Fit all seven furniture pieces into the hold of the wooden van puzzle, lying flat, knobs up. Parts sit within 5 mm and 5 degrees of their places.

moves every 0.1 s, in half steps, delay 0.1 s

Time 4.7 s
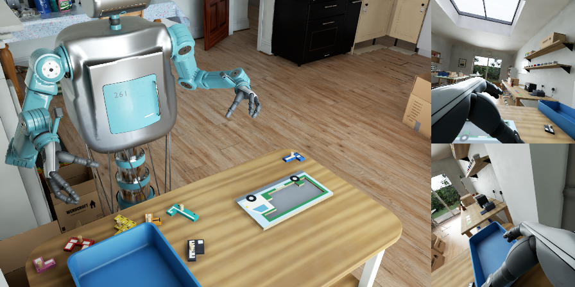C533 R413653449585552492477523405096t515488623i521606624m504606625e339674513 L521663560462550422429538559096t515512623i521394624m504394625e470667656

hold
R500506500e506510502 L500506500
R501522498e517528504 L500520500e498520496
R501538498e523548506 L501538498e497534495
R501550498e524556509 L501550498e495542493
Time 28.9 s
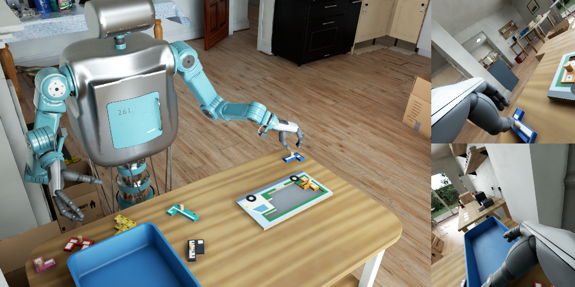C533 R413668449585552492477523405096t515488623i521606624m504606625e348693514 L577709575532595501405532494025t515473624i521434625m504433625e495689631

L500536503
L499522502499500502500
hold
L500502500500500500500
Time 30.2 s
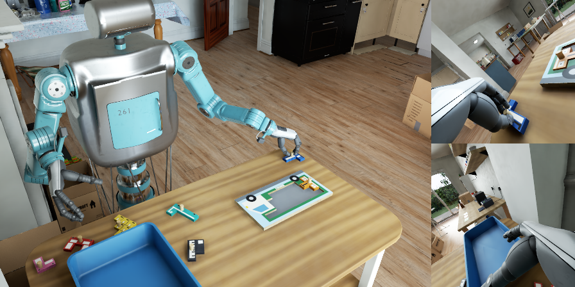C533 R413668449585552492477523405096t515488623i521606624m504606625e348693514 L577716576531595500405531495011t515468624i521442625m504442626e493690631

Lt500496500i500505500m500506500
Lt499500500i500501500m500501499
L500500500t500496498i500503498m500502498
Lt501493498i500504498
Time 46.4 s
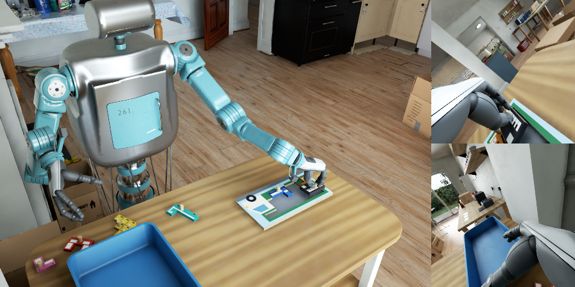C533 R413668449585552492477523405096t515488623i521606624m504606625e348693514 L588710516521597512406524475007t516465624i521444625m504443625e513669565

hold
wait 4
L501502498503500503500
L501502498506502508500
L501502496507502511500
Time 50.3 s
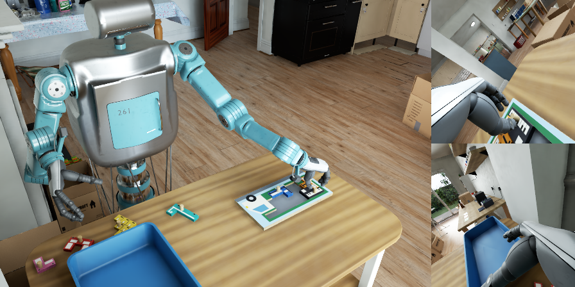C533 R413668449585552492477523405096t515488623i521606624m504606625e348693514 L589707515515597517405519477027t515476625i522434625m504434626e515664562

L502466501e512490505
Lt500499500e506496499
hold
hold
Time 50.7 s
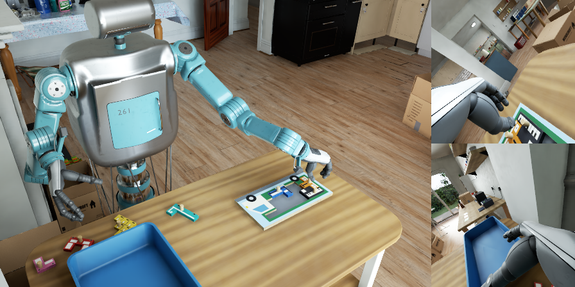C533 R413668449585552492477523405096t515488623i521606624m504606625e348693514 L589700515515597517405519477025t515474624i522433625m504433626e516663562

hold
B500503500
B501512500
B502524499
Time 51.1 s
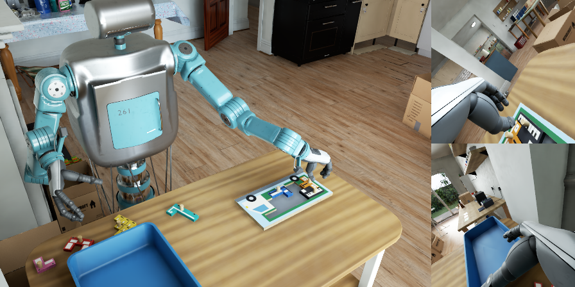C533 R413668449585552492477523405096t515488623i521606624m504606625e348693514 L589700515515597517405519477025t515473624i522433625m504433626e517663563

B504536499
B505546499
B505554499
B506560499
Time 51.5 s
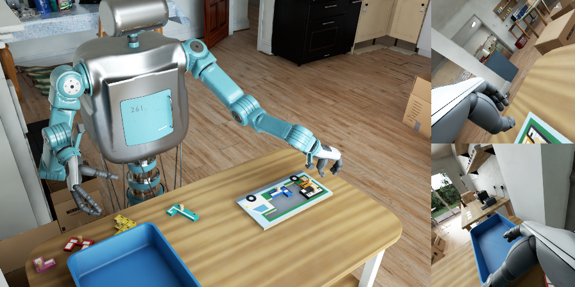C533 R425668456585552492477523405096t515488623i521606624m504606625e360693521 L602700522515597517405519477025t515473624i522433625m504433626e530663569

B506563499
B506564499
B506563498
B506560498
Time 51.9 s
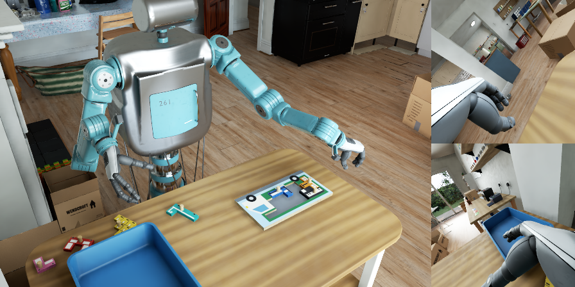C533 R452668471585552492476523406096t515488623i521606624m504606625e391693538 L629700536515597517404519477025t515473624i522433625m504433626e560663585

B505554499
B505546499
B504536499
L497498497500500500500 B502526499
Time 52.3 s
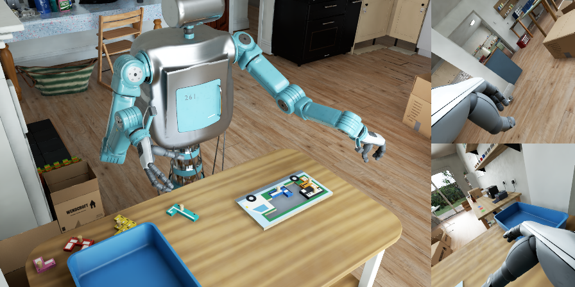C533 R470668480585553491476523406096t515488623i521606624m504606625e406693546 L647700545515597517404519477025t515473624i522433625m504433626e575663592

B501514500
hold
hold
hold
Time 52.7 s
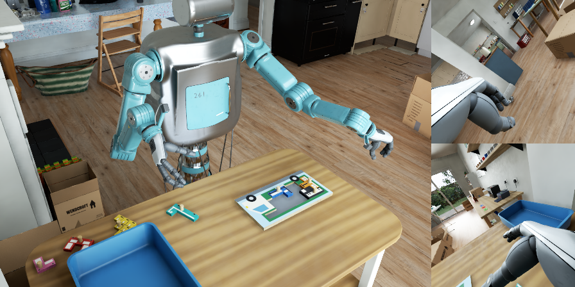C533 R477668484585553491476523406096t515488623i521606624m504606625e412693549 L654700548515597517404518478025t515473624i522433625m504433626e582663595

hold
hold
hold
hold
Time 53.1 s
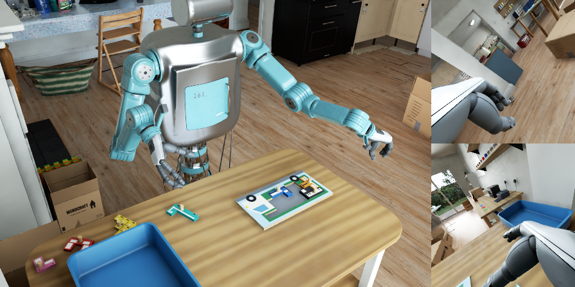C533 R476668484585552491476523406096t515488623i521606624m504606625e412693549 L653700547515597517404519478025t515473624i522433625m504433626e581663595

E493498
E471492
E441484
E415478
E408476
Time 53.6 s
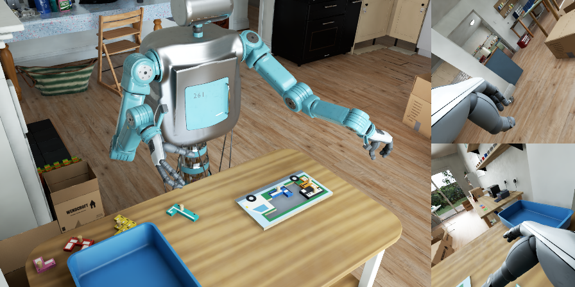C533 R476668484585552491476523406096t515488623i521606624m504606625e412693549 L653700547515597517404519478025t515473624i522433625m504433626e581663595

E422479
hold
hold
hold
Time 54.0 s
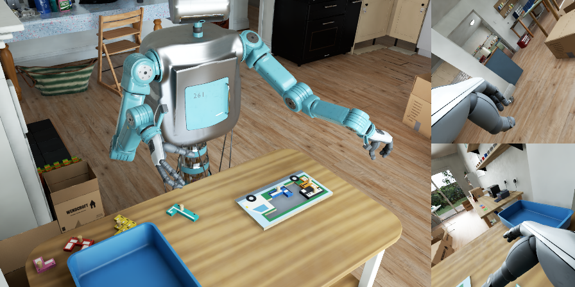C533 R476668484585552491476523406096t515488623i521606624m504606625e412693549 L653700547515597517404519478025t515473624i522433625m504433626e581663595

hold
hold
hold
hold
R481508494498496508500t500504501i500497501m500496500
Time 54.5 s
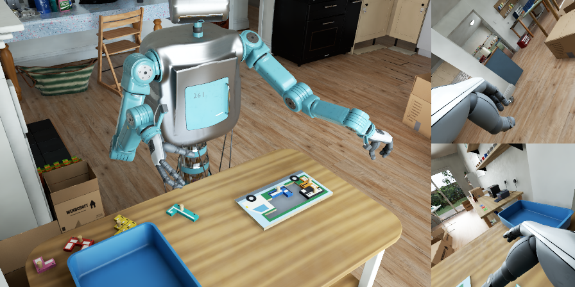C533 R476668484585552491476523406096t515488623i521606624m504606625e412693549 L653700547515597517404519478025t515473624i522433625m504433626e581663595

R458516487497492516500t500509501i500491501m500491500
R435524480493490523500t500511501i500489501m500488500
R421530475490486529500t500513500i500488500m500488500
R414536474489484532500t500512500i500489500m500488500
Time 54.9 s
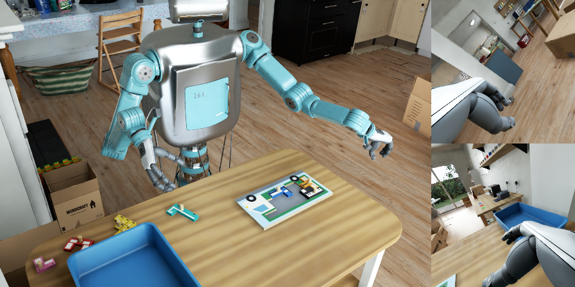C533 R466672481578563494479517404083t515498624i521595626m504596625e405691549 L653700547515597517404519478025t515473624i522433625m504433626e581663595

R410536473489484534500t500512500i500489500m500488500
R409536475487484534500t500513500i500489500m500488500
R409538475485484532500t500513500i500489500m500488500
R409538475483484531500t500511500i500488500m500488500
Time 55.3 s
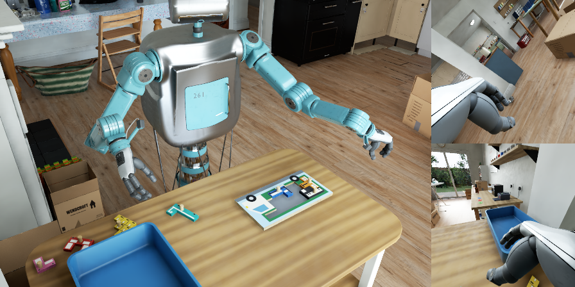C533 R446681475561579496489504401054t515513624i521581626m504581625e391685553 L653700547515597517404519478025t515473624i522433625m504433626e581663595

R410538473483484533500t500509500i500488500m500488500
R411538475483484533500t500509500i500494500m500495500
R411540475481484531500t500502500i500494500m500495500
R409540475479486530500t500503500m500497500
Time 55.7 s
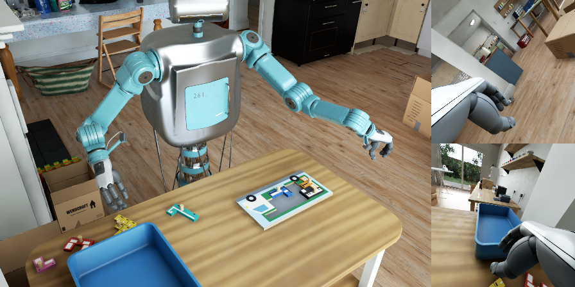C533 R424691469540591491504489401030t515525625i521569626m504570625e381679560 L653700547515597517404519478025t515473624i522433625m504433626e581663595

R409540475479486530500t500502499i500497499m500498499
R411542477479484530500t501509498i500494498m500497499
R413544477479484530500t500501500i500499500m500499500
R423548479478486526500t500504500i500497500m500498500
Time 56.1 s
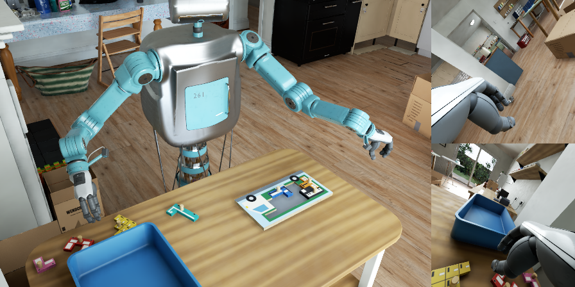C533 R404700463521596480519476405020t516530623i521564624m504566625e377676564 L653700547515597517404519478025t515473624i522433625m504433626e581663595

R436552484481486523500t500507498i500496499m500497499
R457554491486490517500t500498500i500502500m500501500
R478552495489494512500
R494546499
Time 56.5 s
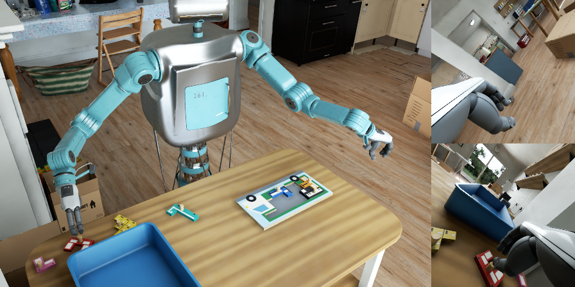C533 R394709461511595472529470409018t516531623i521563624m504565624e376676566 L653700547515597517404519478025t515473624i522433625m504433626e581663595

R500534500
R500520500t500499501
hold
hold
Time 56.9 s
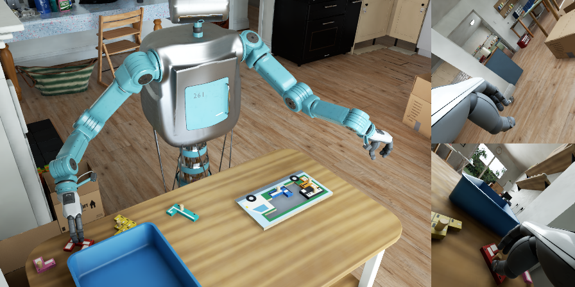C533 R394715460510595470530468410025t515527624i521566625m504567625e378677567 L653700547515597517404519478025t515473624i522433625m504433626e581663595

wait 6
R500502500t500506500i500496501m500496501
R502504500
R502504500t500506500i500495500m500495500
R500504500t500505500i500493500m500494500
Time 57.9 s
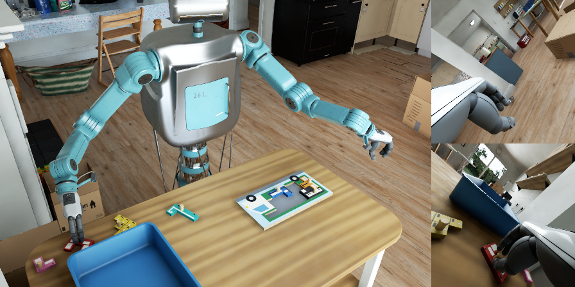C533 R394716460510595470530469410017t515532625i521563626m504564626e378678567 L653700547515597517404519478025t515473624i522433625m504433626e581663595

Rt500505500i500493500m500494500
Rt500505500i500494500m500494500
Rt500500499i500498499m500494499
Rt500504498i500495498m500498498
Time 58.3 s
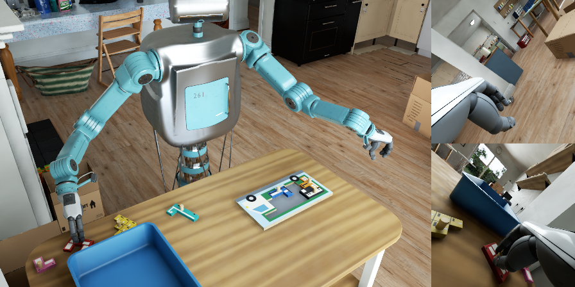C533 R394716460510595470530469410008t515535625i521558626m504558626e378678567 L653700547515597517404519478025t515473624i522433625m504433626e581663595

Rt501509497i499493497m500498498
Rm500500499
Ri500496499m500499500
R500498500m500498499
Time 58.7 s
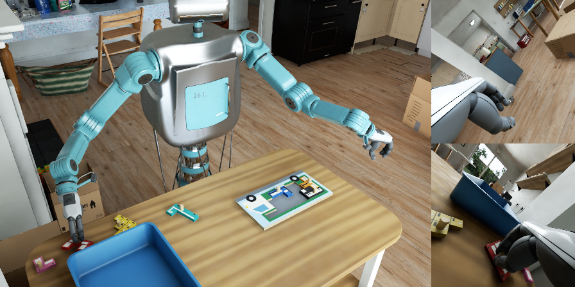C533 R394716460510595470530469410004t516537624i521555625m504557625e378678567 L653700547515597517404519478025t515473624i522433625m504433626e581663595

R500492500t500506498m500497499
R500484500
R500472500
R500462500
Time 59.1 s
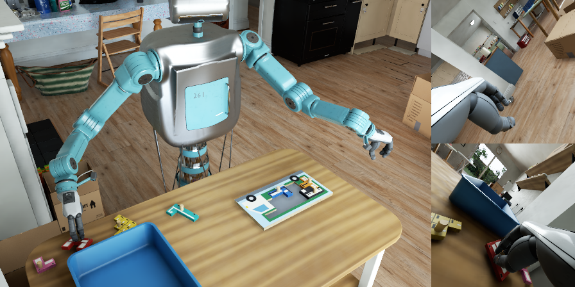C533 R394714461510595470530469410003t516538624i522554625m504558625e378677567 L653700547515597517404519478025t515473624i522433625m504433626e581663595

R500458500
R502462500
R500478500
R500492500
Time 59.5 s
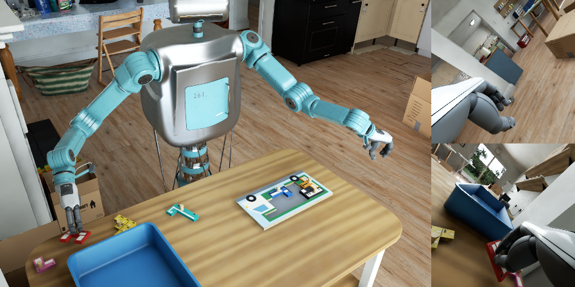C533 R394706461510595470530469410003t516538624i522554625m504558625e376675567 L653700547515597517404519478025t515473624i522433625m504433626e581663595

hold
Rt499505499m501496498
R502496500
R508478502500496500500t499504499i499498500m501497499
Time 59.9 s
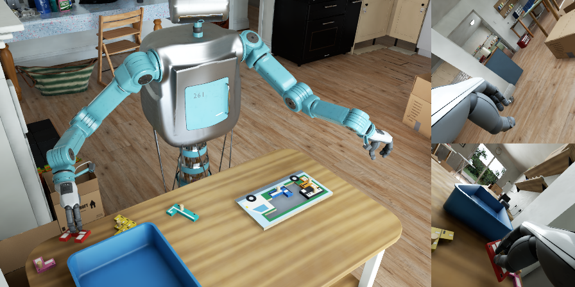C533 R394706461510595470530469410003t516538624i522554625m504558625e376675567 L653700547515597517404519478025t515473624i522433625m504433626e581663595

R517456506500494500500t499504499i499499500
R534436511500490500500t499503499
R552428515500488500500i500499499
R575440522500486500500
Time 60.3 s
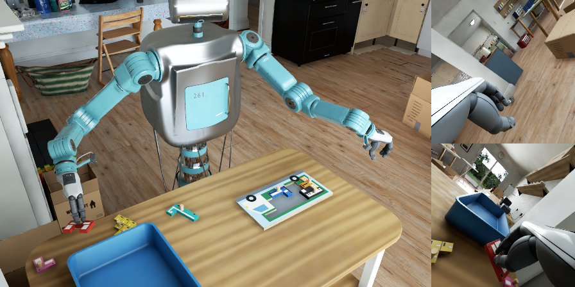C533 R399695462512595471535469412004t515537624i521554625m504558626e374673566 L653700547515597517404519478025t515473624i522433625m504433626e581663595

R592460528500486500500
R604480532500486500500i499500500
R607492533500484500500
R609498533500484500500
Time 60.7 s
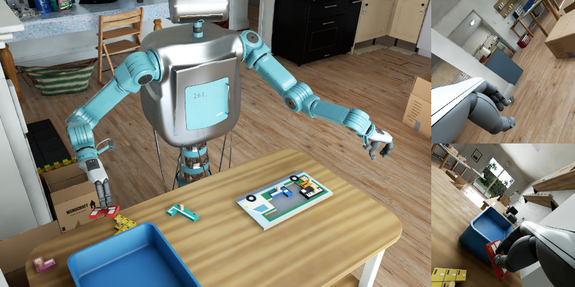C533 R422688469514595472545469416004t515537624i521555625m505558626e374673563 L653700547515597517404519478025t515473624i522433625m504433626e581663595

R609498535500486498500
R609500535500486498500t500503499i501499500
R609500533500484500500
R609500533500484500500
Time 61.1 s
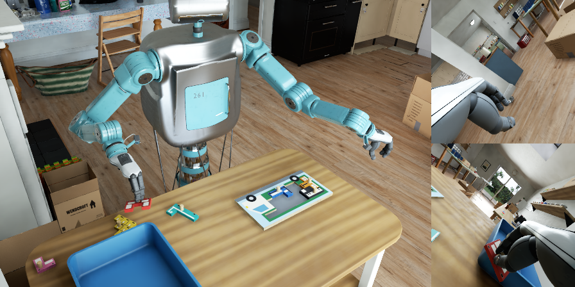C533 R443688476517595474552469421005t515537624i521555626m505558626e377675560 L653700547515597517404519478025t515473624i522433625m504433626e581663595

R607500533500484498500e542524456
R607500533500486498500e552528456
R609500533500486500500e561528454
R609500535500484500500e567528455
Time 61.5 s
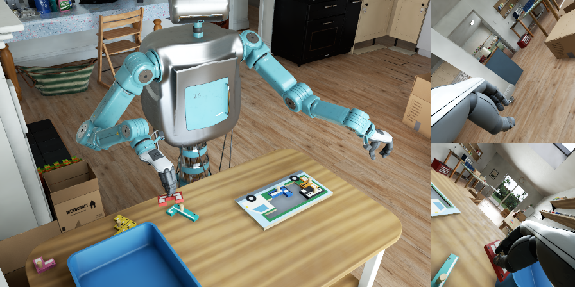C533 R466688483520595475560468427004t515537624i521555626m505558626e386680550 L653700547515597517404519478025t515473624i522433625m504433626e581663595

R609500535500484500500e576528459
R609500533500484500500
R609500533502486498500
R607500535502486498500
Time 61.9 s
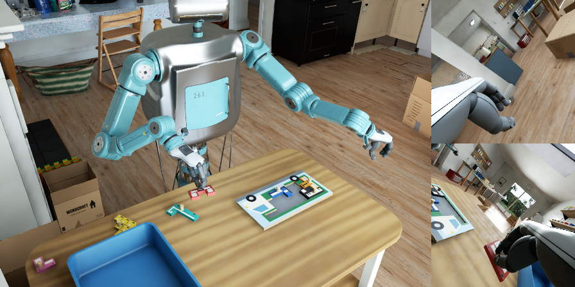C533 R489688490522595478568469434004t515537624i521555626m505558626e402686541 L653700547515597517404519478025t515473624i522433625m504433626e581663595

R607500535500484500500
R607500533500484500500
R609500533500486498500
R609500535500486498500
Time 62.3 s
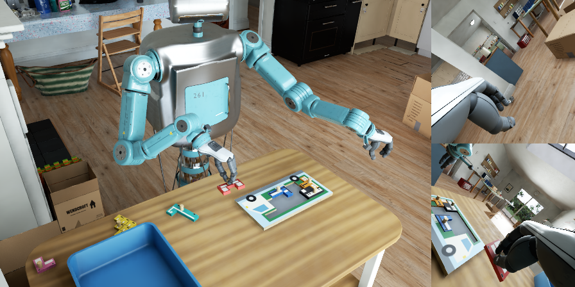C533 R512688497524595481575469441004t515537624i521555626m505558626e422689536 L653700547515597517404519478025t515473624i522433625m504433626e581663595

R607500535500484500500
R607500533500484500500e579486486
R609504533500486500500e569470465
R606516531505486507500e566452449
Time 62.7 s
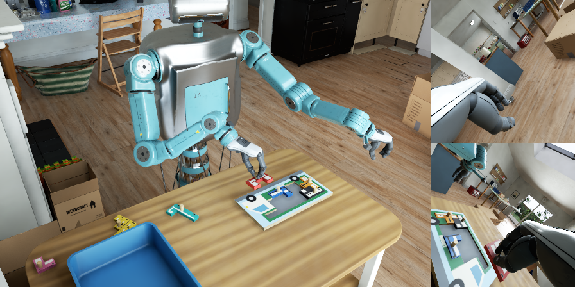C533 R536688505526595484581469450004t515537624i521555626m505558626e440688534 L653700547515597517404519478025t515473624i522433625m504433626e581663595

R595532526509486514500e570450458
R566554516510488519500e555466483
R537572510510490519500e533486501
R514572503507492514500
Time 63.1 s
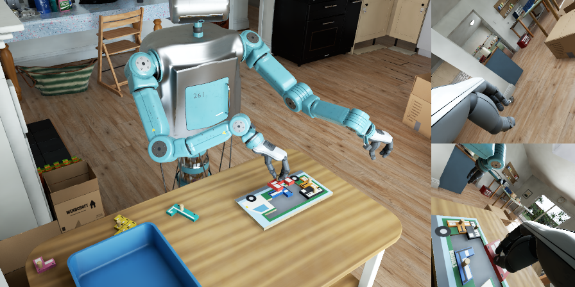C533 R553697510516598491588482456004t515537624i521555626m505558626e455680527 L653700547515597517404519478025t515473624i522433625m504433626e581663595

R504562499505494507500
R500548500
R498534500
R498518500500500500500
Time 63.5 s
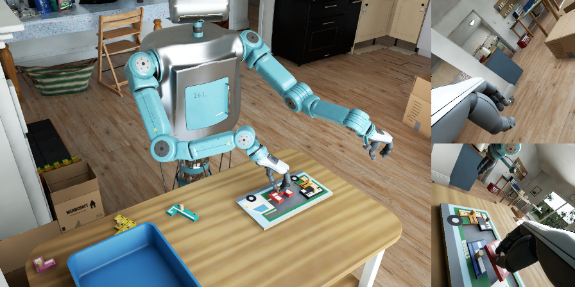C533 R554709510511599494590487459004t515537624i521555626m505558626e456680528 L653700547515597517404519478025t515473624i522433625m504433626e581663595

hold
hold
R500500500
hold
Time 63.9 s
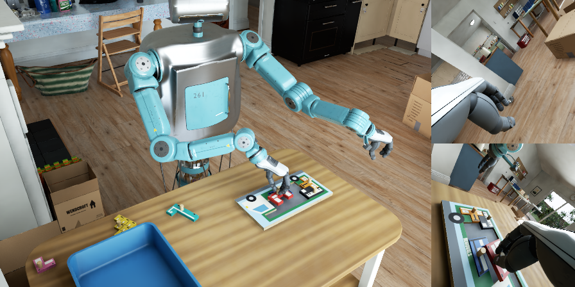C533 R554710510511599494590488459004t515537624i521555626m505558626e456681529 L653700547515597517404519478025t515473624i522433625m504433626e581663595

hold
hold
R502502500502506502500
R502504500503510503500
R502502500504512501500
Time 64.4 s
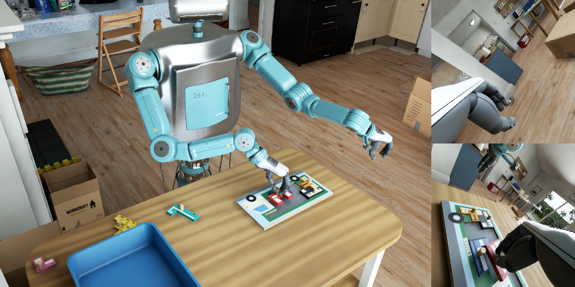C533 R554711510510599495590488458004t515537624i521555626m505558626e456681529 L653700547515597517404519478025t515473624i522433625m504433626e581663595

R502504498504512501500
R502506500
R500506500
R500504500
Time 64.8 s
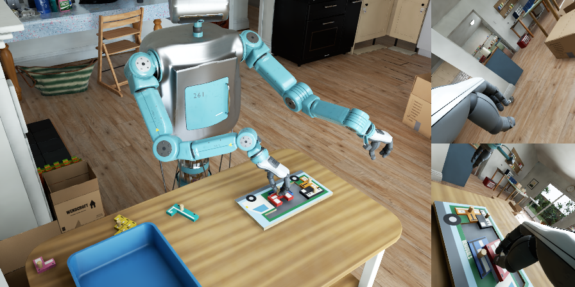C533 R554711510509600497586490451004t515537624i521555626m505558626e458681531 L653700547515597517404519478025t515473624i522433625m504433626e581663595

R500504498
R500508500
R500512500
R498512502500502502500
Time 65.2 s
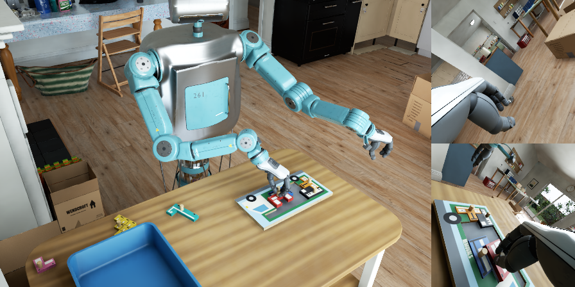C533 R554713510509600496587490451004t515537624i521555626m505558626e457682531 L653700547515597517404519478025t515473624i522433625m504433626e581663595

R498508502
R500506502
R500506500
hold
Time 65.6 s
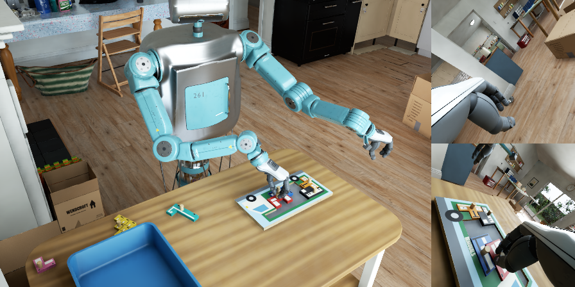C533 R554715510508600496586491450004t515537624i521555626m505558626e458682532 L653700547515597517404519478025t515473624i522433625m504433626e581663595

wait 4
R500502500t500501500m500498499
Rt500499500i500499500m500499500
Ri500501500m500501500
Rt500498500i500502500m500502500
Rt500498500i500503500m500503500
Rt500497500i500504500m500503500
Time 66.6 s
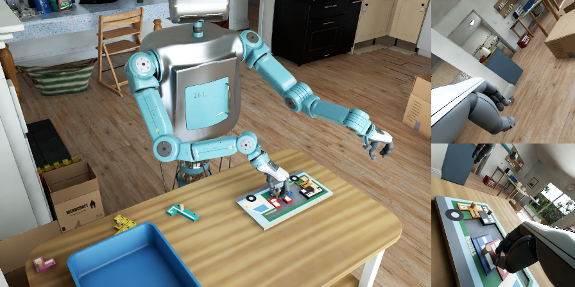C533 R554715510508600496586491450007t515535624i522555626m504559626e457682532 L653700547515597517404519478025t515473624i522433625m504433626e581663595

Rt500493500i500509500m500506500
Rt500492500m500504500
Rt500493500
R500498500t500495500i500501500
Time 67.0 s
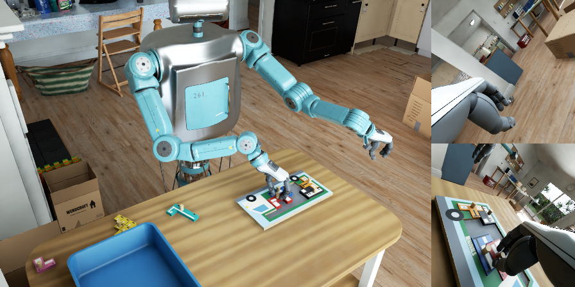C533 R554715510508600496586491450019t515530624i522563626m504564626e457682532 L653700547515597517404519478025t515473624i522433625m504433626e581663595

R498480500500500498500t500494500i500502500m500502500
R496458499498500498500t500497500
R477446495494500491500t500501500
R453448490489498483500
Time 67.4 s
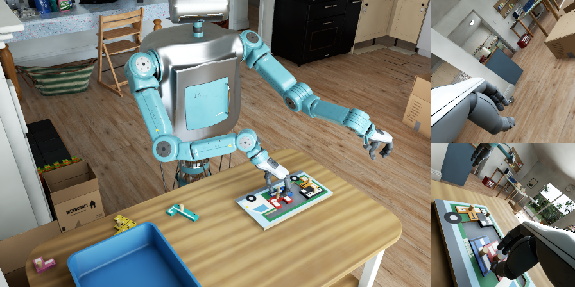C533 R554711510509599496586490450027t515524624i522566626m504566626e457682531 L653700547515597517404519478025t515473624i522433625m504433626e581663595

R422466483486498479500
R401484477485500476500
R390496477491500484500
R389498474497498493500e376490488
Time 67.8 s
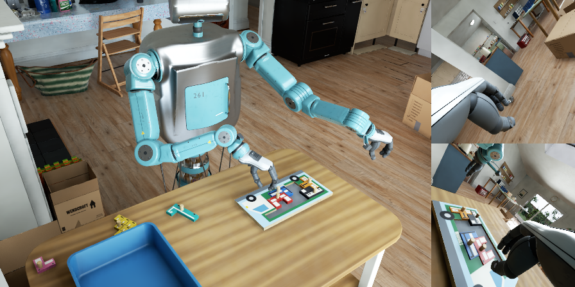C533 R536703506525596486583471453025t515526624i522567626m504567626e431686530 L653700547515597517404519478025t515473624i522433625m504433626e581663595

R389500472e381474483
R389502472
R389502472500498502500
R389502472
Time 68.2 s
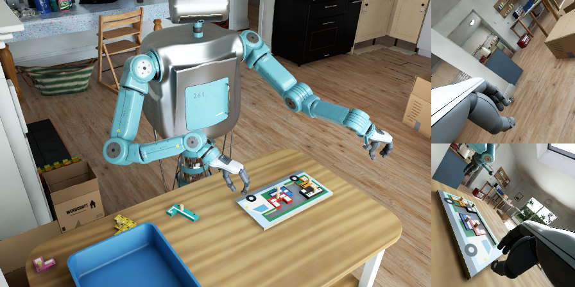C533 R513703500527595485583469454025t515526624i522567626m504567626e406680528 L653700547515597517404519478025t515473624i522433625m504433626e581663595

R390502470
R390502470
R390502470
R389502472500498500500
